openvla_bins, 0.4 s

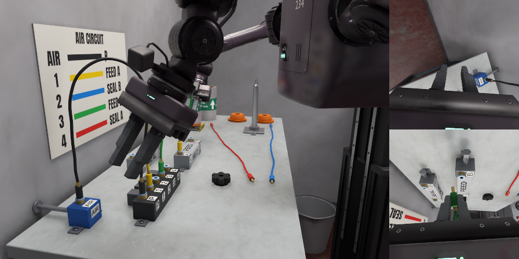R -19 -51 1070, -23 89 -41, 97 17 -18, 12. L -103 52 452, -50 87 6, -74 -46 50, 27. Base. Camera 356, -1 -97 -26

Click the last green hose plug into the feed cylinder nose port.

136 150 121 96 138 113 1 128 128 128 128 128 128 63 128 128 128
